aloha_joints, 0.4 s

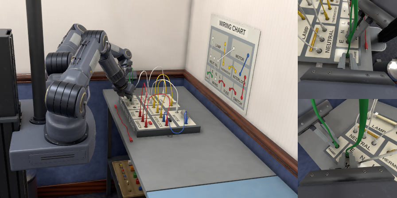R joints -67 86 -13 64 -44 12 60, 421 389 61, 47 47 -74, 71 -71 0, 11. L joints 70 60 47 66 -25 79 -119, 428 460 58, 0 -62 -78, -100 1 0, 11. Torso joints 535. Base. Camera 11 -1308 750, 27 89 -37, 96 -27 6
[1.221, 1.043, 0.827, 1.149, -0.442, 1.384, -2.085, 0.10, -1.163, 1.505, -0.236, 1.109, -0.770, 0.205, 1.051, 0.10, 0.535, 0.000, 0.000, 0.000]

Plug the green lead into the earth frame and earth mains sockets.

[1.218, 1.061, 0.816, 1.146, -0.454, 1.363, -2.092, 0.00, -1.156, 1.538, -0.229, 1.084, -0.767, 0.212, 1.048, 0.00, 0.532, 0.000, 0.000, 0.000]
